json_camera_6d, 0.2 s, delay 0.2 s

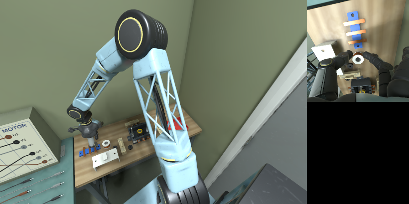R -355 238 812, -1 75 66, -22 -65 73, 28, tips 0 -27 176, 30 124 157, 0 25 178, -30 125 157. Camera 1648, 0 -75 -66
{"arm": {"position": [-0.355, 0.238, 0.812], "rotation": [-0.976, 0.138, -0.171, -0.219, -0.646, 0.731], "gripper": 0.028, "thumb": [0.000, -0.027, 0.176], "index": [0.030, 0.124, 0.157], "middle": [0.000, 0.025, 0.178], "ring": [-0.030, 0.125, 0.157]}}

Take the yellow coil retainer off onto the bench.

{"arm": {"position": [-0.234, 0.177, 0.822], "rotation": [-0.987, -0.111, 0.120, 0.163, -0.651, 0.741], "gripper": 0.028, "thumb": [0.000, -0.027, 0.176], "index": [0.030, 0.124, 0.157], "middle": [0.000, 0.025, 0.178], "ring": [-0.030, 0.125, 0.157]}}
